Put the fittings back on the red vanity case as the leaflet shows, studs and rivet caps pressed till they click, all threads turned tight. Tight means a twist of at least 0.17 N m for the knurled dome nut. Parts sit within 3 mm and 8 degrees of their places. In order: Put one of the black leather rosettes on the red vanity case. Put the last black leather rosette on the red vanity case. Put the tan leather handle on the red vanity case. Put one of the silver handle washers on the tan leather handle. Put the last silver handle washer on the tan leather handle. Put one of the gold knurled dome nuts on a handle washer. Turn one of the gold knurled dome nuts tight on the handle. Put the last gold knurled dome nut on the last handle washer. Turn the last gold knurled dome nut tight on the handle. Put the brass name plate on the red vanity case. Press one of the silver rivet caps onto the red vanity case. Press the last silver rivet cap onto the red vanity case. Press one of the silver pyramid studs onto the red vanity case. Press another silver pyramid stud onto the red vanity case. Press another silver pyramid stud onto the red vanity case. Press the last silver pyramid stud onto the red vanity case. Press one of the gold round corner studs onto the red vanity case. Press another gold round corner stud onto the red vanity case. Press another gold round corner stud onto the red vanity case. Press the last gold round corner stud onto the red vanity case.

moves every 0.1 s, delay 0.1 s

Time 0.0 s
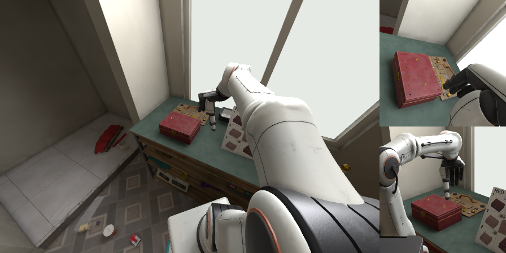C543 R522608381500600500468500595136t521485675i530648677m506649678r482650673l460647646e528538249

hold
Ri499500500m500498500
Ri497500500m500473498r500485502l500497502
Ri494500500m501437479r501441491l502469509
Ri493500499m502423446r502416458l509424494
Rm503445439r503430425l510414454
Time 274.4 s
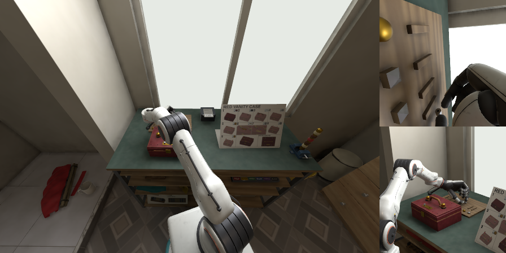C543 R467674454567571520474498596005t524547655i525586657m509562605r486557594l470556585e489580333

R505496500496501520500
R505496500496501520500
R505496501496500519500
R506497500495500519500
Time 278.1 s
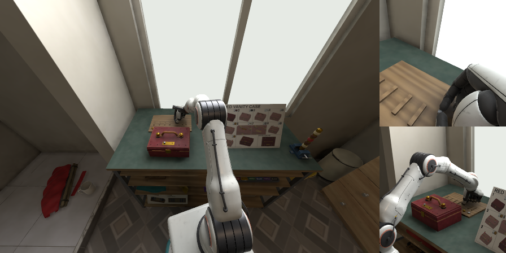C543 R467676455462592493478498597000t524552656i526578658m509562605r486557594l470556584e519571338

Rm500499495l501500496
Rt501506497i501495498m500500495r500500496
Rm500500495r500500496l501501496
Rm500500496r500500496
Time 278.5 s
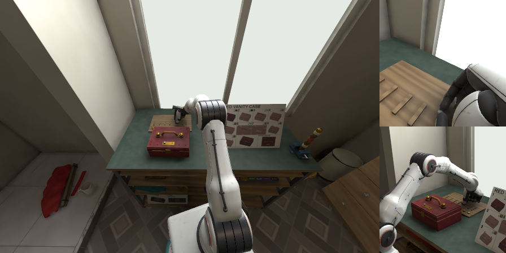C543 R467676455462592493478498597000t525551655i526578657m509562599r486556589l470556580e519571338

Rm500500496r500501496l500501497
Rm500500496r499501496l500501497
Rm500500496r499501496l500501497
Rm500500496r499501496l500501497
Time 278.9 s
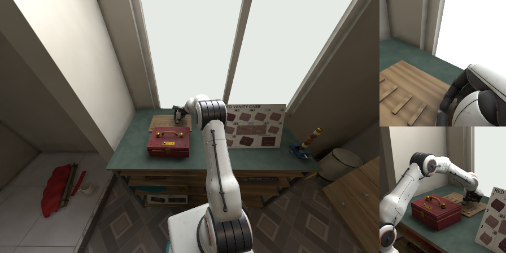C543 R467676455462592493478498597000t525551655i526579657m510562594r486557583l470558576e519571338

R501494499
R502489499501500498500m500501497r500502498l500501497
R501490499502500492500
R499495499503500487500m500502498r500502499
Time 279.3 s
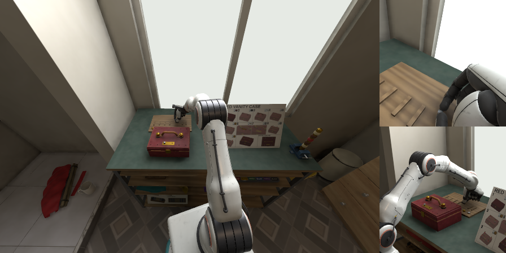C543 R467673455467594494478498597000t525551655i526579657m510562590r486559580l469559572e518569336

R498497499504500485500
R498497498504499484500r499502499
R498498498504499483500
R497498499504500484500
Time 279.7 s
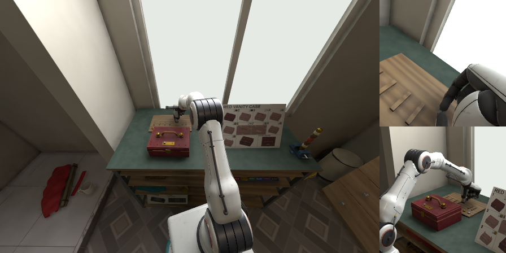C543 R468673455489599500477498597000t525551655i526579657m510564589r485561580l469559572e513567333

R497498499504500484500
R498498499503500483500
R498498499504500483500
R498499499504499482500
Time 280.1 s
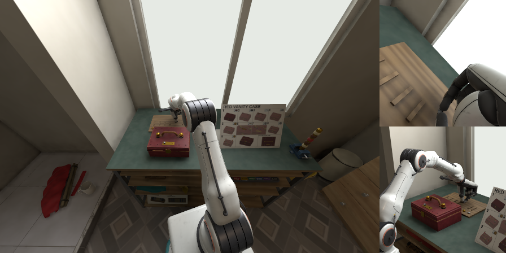C543 R468673455512599505476498597000t525551655i526579657m510564589r485561580l469559572e507567332

R498500499504499481500
R498500499504500481500
R498500499505500482500
R498500499505500482500
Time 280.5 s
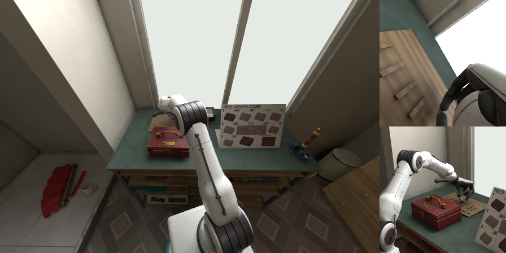C543 R469673455537592512475498597000t525551655i526579657m510564589r485561580l469559572e500570331

R498501499504499482500
R498502499504499482500
R499502499504500481500
R499502499504500481500
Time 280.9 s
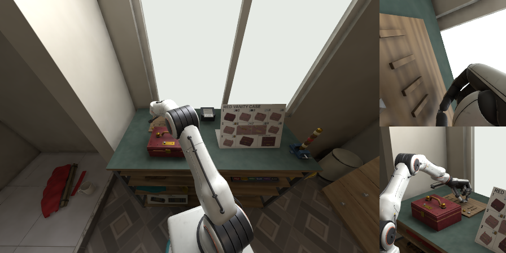C543 R469673455559579518474498597000t525551655i526579657m510564589r485561580l469559572e493576332

R500502499504500482500
R500502499504500483500
R499502499504500485500
R500502499503499487500
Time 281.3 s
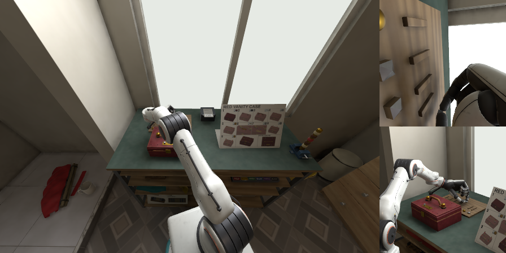C543 R470672455576561522474499596000t525551655i526579657m510564589r485561580l469559572e486584334

R501503499502499490500
R502504499502500494500
R503504499
R503502499500500499500
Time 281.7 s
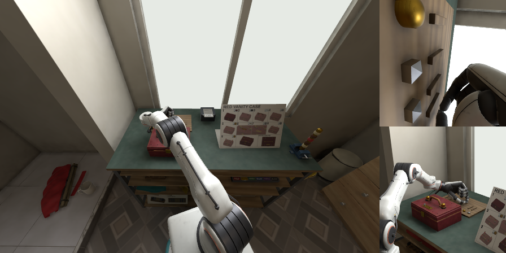C543 R470674455581553524473499596000t525551655i526579657m510564589r485561580l469559572e484588334

hold
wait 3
R501500500t500505498
hold
hold
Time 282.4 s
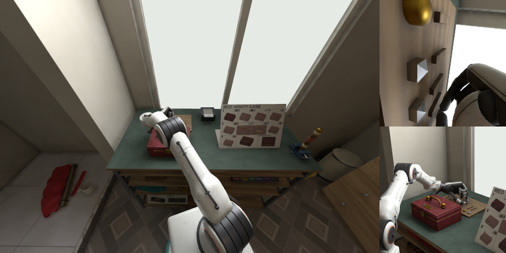C543 R470674455582553524473499596000t524551655i526579657m510564589r485561580l469559572e484589335

R501499499
R501500499
hold
hold
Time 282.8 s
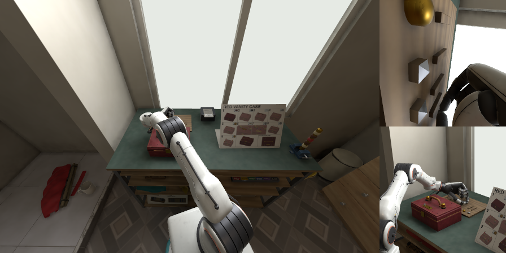C543 R470675455582553524473499596000t524551655i526578657m510564589r485561580l469559572e484589335

hold
Rt500503499i500497498
Rt500501500i500499500
Rt500499500i500501500
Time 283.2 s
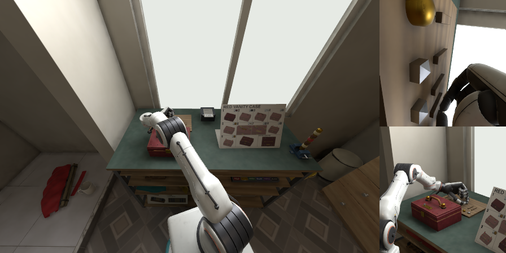C543 R470675455582553524473499596000t524551655i526578657m510564589r485561580l469559572e484589335

Rt500498500i500502500
Rt500497500i500503500
Rt500495500i499507500m500499506r500497504l501498505
Rt500498500m500499508r501495505l500498505
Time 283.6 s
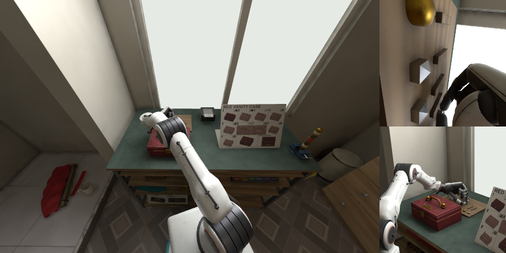C543 R470675455582553524473499596002t524549655i526581657m510564589r485561580l469559572e484589335

Rm499499508r500498508l501497508
Rm499500509r500499505l500499505
Ri500499499m500499507r500499505l500500504
Ri500499499m500499505r500500503l501500502
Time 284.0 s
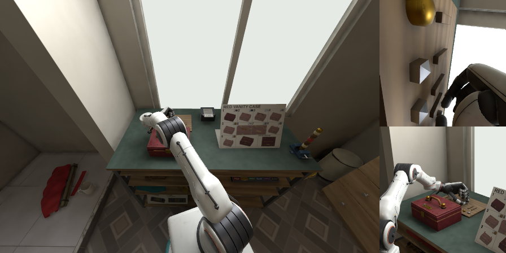C543 R470675455582553524473499596005t524547655i525587657m509562600r486557588l469556580e484589335

Rm500500503r500500503l501500502
Rm500500503r500500503l501500502
Rr500500503l500500502
hold
R501498499r500501501l501499501
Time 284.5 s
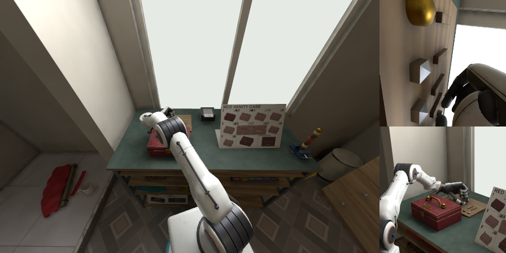C543 R470675455582553524473499596005t524547655i525586657m509561605r486556593l469556584e484589335

R501497499l501499501
R501493499
R501485500
R501482500499499503500
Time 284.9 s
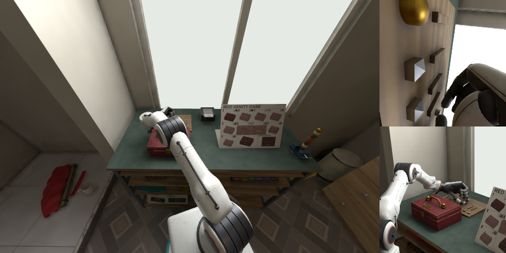C543 R470672455582553524473499596005t524547655i525586657m509561605r486557594l470555585e484587334

R502485499498497508500
R504490499496495512500
R504493499495495515500
R503495499495495517500
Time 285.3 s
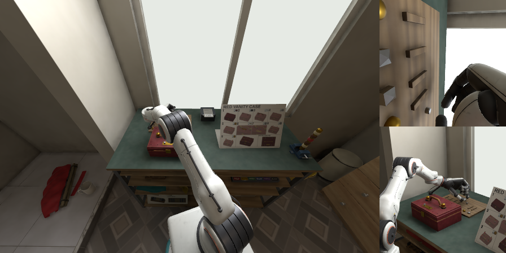C543 R470668455571565525467500594005t524547655i525586657m509561605r486557594l470555585e490577331

R503498499495494517500
R503500500494494517500
R504502500494494517500
R504501500495494518500
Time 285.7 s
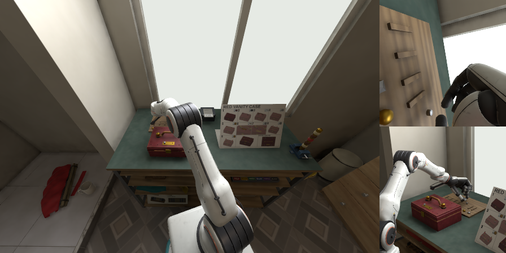C543 R470669456552582524459499591005t524547655i525586657m509561605r486557594l470555585e499569329

R504502499495494518500
R504501500495495516500
R504501501496496514500
R503501500496496512500
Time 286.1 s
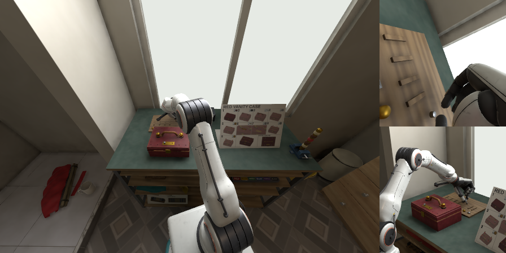C543 R470671455530593521452496588005t524547655i525586657m509561605r486557594l470555585e506565329

R503501500497496511500
R503500501497497510500
R504501500497497510500
R503501500497497510500
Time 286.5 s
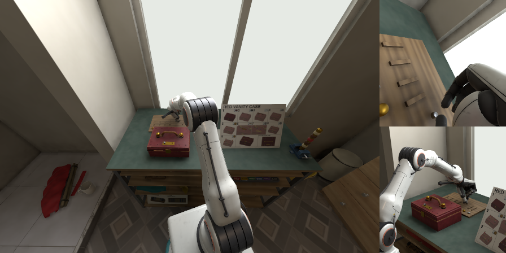C543 R470672456516597518448493585005t524547655i525586657m509561605r486557594l470555585e511565331

R503502500497497509500
R502502501497497509500
R502501500498497508500
R502500500499498506500
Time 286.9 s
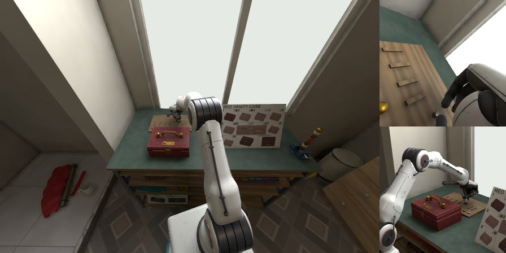C543 R470673456503599514445490583005t524547655i525586657m509561605r486557594l470555585e514566332

R500500499499499504500
hold
hold
hold
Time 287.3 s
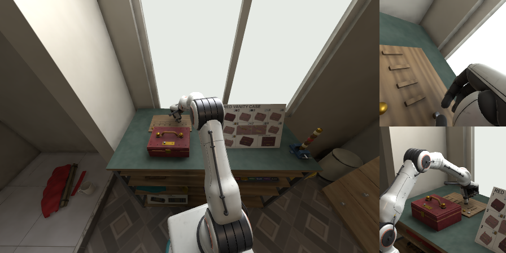C543 R470673456500599513445489583005t524547655i525586657m509561605r486557594l470555585e515566333

R501501499t500501500i500499500
R500503498
R500505498
R500507499
R501505499
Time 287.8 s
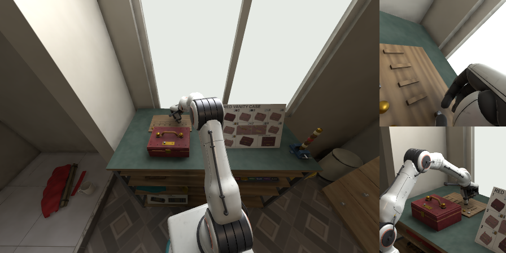C543 R470675455500599513445489583003t524548655i525586657m509561605r486557594l470555585e515567334

hold
hold
hold
Rt501505500i501495500
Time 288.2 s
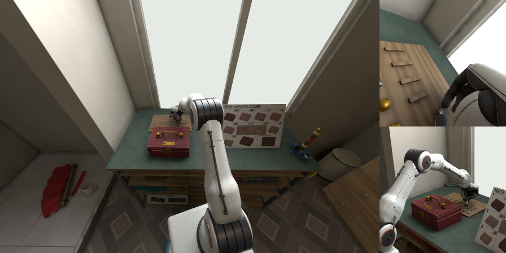C543 R470676455500599513445489583003t524548655i525585657m509561605r486557594l470555585e515567334

hold
Rt500504500i500495500
Rt499503500i500495500
Rt499503500i500495500
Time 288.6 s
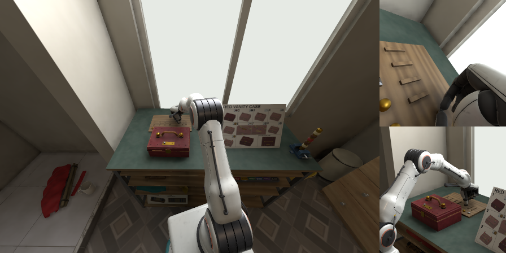C543 R470676455500599513445489583000t524553655i526580657m509561605r486557594l470555585e515567334

Rt500500499i500499499
Rt501502497i501497497m500501497r500500498l500500498
Rt501503497m500499495r500500496l501500496
Rt501505498i501496499m500499495r500500496
